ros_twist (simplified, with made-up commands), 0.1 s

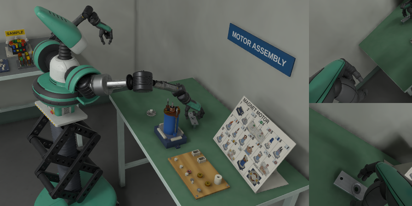R 589 -454 45, 0 0 -100, 85 -52 0, 55, tips 15 12 124, 23 82 126, 7 82 125, -10 40 66, -21 39 60. L 410 183 338, -1 0 -100, -91 42 1, 8, tips 15 -31 124, 15 -63 126, 7 -44 74, -10 -40 66, -22 -39 59. Base. Camera -631 -1512 1161, 55 64 -54, 77 -64 3

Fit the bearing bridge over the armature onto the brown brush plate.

right_twist: {linear: {x: 0.007, y: -0.001, z: -0.019}, angular: {x: 0.00, y: 0.00, z: 0.00}}
right_gripper: {position: 0.055}
right_thumb: {thumb_x: 0.000, thumb_y: 0.000, thumb_z: 0.000}
right_index: {index_x: 0.000, index_y: 0.000, index_z: 0.000}
right_middle: {middle_x: 0.000, middle_y: 0.000, middle_z: 0.000}
right_ring: {ring_x: 0.000, ring_y: 0.000, ring_z: 0.000}
right_little: {little_x: 0.000, little_y: 0.000, little_z: 0.000}
left_twist: {linear: {x: 0.000, y: 0.000, z: 0.000}, angular: {x: 0.00, y: 0.00, z: 0.00}}
left_gripper: {position: 0.007}
left_thumb: {thumb_x: 0.000, thumb_y: 0.000, thumb_z: 0.000}
left_index: {index_x: 0.000, index_y: 0.000, index_z: 0.000}
left_middle: {middle_x: 0.000, middle_y: 0.000, middle_z: 0.000}
left_ring: {ring_x: 0.000, ring_y: 0.000, ring_z: 0.000}
left_little: {little_x: 0.000, little_y: 0.000, little_z: 0.000}
cmd_vel: {linear: {x: 0.000, y: 0.000}, angular: {z: 0.00}}
